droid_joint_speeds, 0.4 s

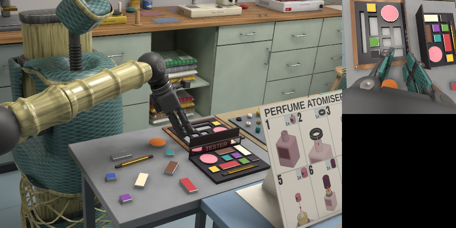R joints 113 20 102 125 100 72 45, 450 198 59, 19 43 -88, 91 -41 0, 32. Torso joints 267. Camera 1392 -483 641, -76 50 -42, 54 84 5

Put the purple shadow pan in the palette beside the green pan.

[0.09, 0.34, -0.13, 0.09, -0.08, 0.13, 0.40, 0.72, -0.001]
